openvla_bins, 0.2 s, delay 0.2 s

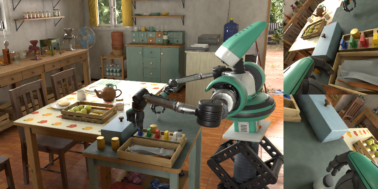R 121 118 2078, 2 96 30, -98 8 -19, 37, tips 15 21 124, 24 73 125, 6 72 125, -10 40 66, -21 39 59. L -16 164 1489, 3 95 30, 32 27 -91, 57, tips 15 -11 124, 24 -83 125, 6 -83 125, -10 -40 66, -22 -39 59. Base. Camera 1594, -2 -96 -29

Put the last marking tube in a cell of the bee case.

128 128 128 128 128 128 61 128 129 128 128 126 128 128 126 128 128 128 128 128 128 128 128 128 128 128 128 128 152 128 128 128 128 128 128 128 128 128 128 128 128 128 128 128 128 128 128
